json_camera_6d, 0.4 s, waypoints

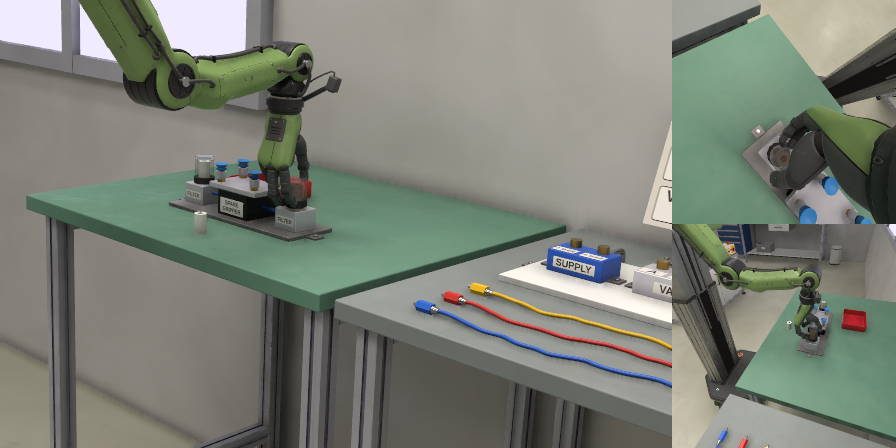R -69 -67 1974, 22 68 70, -41 72 -56, 46, tips 15 20 125, 24 81 126, 6 81 125, -10 41 65. Base. Camera 1354, 4 -97 -25
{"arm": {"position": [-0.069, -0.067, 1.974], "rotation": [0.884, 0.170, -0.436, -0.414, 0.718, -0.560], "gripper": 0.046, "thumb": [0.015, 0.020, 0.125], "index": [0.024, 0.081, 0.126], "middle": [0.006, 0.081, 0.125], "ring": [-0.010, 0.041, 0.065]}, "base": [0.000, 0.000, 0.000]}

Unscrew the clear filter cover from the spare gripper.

{"arm": {"position": [-0.068, -0.067, 1.974], "rotation": [0.998, 0.058, -0.003, -0.047, 0.761, -0.647], "gripper": 0.031, "thumb": [0.015, 0.024, 0.124], "index": [0.024, 0.079, 0.125], "middle": [0.006, 0.078, 0.125], "ring": [-0.010, 0.042, 0.061]}, "base": [0.000, 0.000, 0.000]}
